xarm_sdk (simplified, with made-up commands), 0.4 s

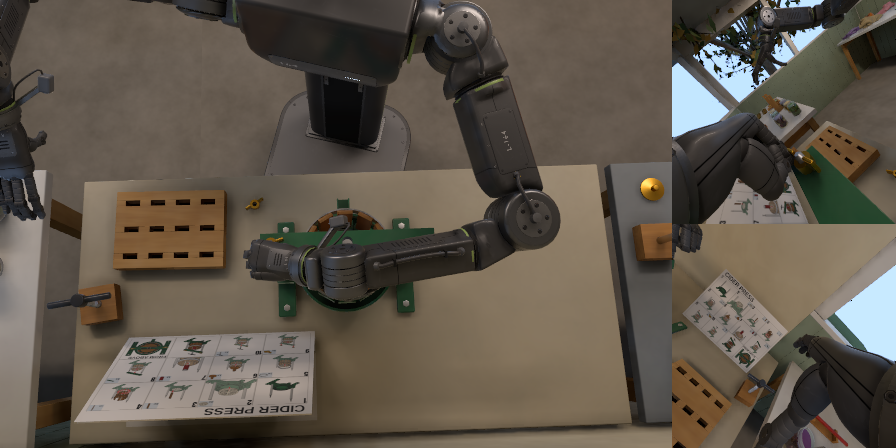R 437 -397 1140, 9 3 -99, 94 34 10, 81, tips 13 -31 89, 18 110 90, 3 111 91, -10 111 88, -26 106 69. L 466 -27 1061, -6 -33 -94, -9 94 -32, 0, tips 18 -37 67, 15 -38 104, 5 -37 62, -8 -34 55, -19 -32 50. Base. Camera 591 136 2048, -20 -5 -98, -23 97 0
right.set_servo_cartesian([436.6, -396.6, 1139.6, 174.2, 0.0, 109.7])
right.set_gripper_position(850)
right.move_thumb(13.2, -30.9, 89.3)
right.move_index(17.8, 110.4, 89.6)
right.move_middle(3.0, 110.6, 91.1)
right.move_ring(-10.3, 111.1, 87.5)
right.move_little(-26.0, 105.6, 69.3)
left.set_servo_cartesian([465.6, -27.5, 1061.1, -161.0, -4.9, -176.3])
left.set_gripper_position(0)
left.move_thumb(17.6, -36.8, 67.5)
left.move_index(14.7, -38.2, 103.9)
left.move_middle(4.7, -37.0, 62.0)
left.move_ring(-8.3, -34.1, 55.3)
left.move_little(-18.5, -32.4, 49.9)
base.move(0.0, 0.0, 0.0)

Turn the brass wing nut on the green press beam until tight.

right.set_servo_cartesian([433.0, -398.1, 1140.5, 174.0, 0.1, 109.7])
right.move_thumb(13.2, -31.1, 89.2)
right.move_index(18.1, 110.0, 90.2)
right.move_middle(3.4, 110.0, 90.7)
right.move_ring(-10.3, 111.0, 87.6)
right.move_little(-26.0, 105.8, 69.2)
left.set_servo_cartesian([451.0, -33.4, 1060.6, -161.3, -4.9, -176.8])
left.move_thumb(17.6, -37.3, 67.5)
left.move_index(11.6, -52.0, 106.2)
left.move_middle(4.7, -37.0, 61.9)
left.move_ring(-8.3, -34.1, 55.2)
left.move_little(-18.4, -32.3, 49.9)
